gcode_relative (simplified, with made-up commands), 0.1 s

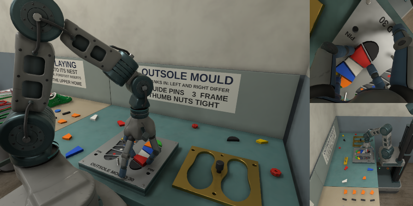R 343 -26 48, 0 0 -100, 8 100 0, 48, tips 0 -34 157, 98 0 156, 0 32 157, -98 0 156. Base. Camera -133 -315 450, 84 42 -34, 44 -90 0

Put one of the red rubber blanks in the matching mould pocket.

G91 G1 X0.0 Y0.0 Z0.0 A0.0 B0.0 C0.0 S50.0
M100 (thumb) 0.0 -2.8 0.5
M100 (middle) 0.0 3.1 0.5
